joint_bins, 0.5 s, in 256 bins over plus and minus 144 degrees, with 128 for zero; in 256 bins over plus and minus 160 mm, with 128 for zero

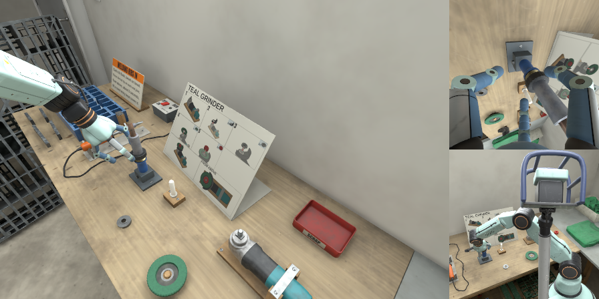R joints -47 38 85 -41 51 101, 460 370 135, 37 -20 -91, 80 -44 42, 78, tips 0 -47 146, 40 24 147, -41 24 147. Torso joints 249. Base. Camera 277 -270 664, 54 53 -66, 71 -70 1

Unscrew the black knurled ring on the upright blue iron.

130 140 105 137 148 145 105 128 133 127 122 124 127 134 124 127 128 128 128 128
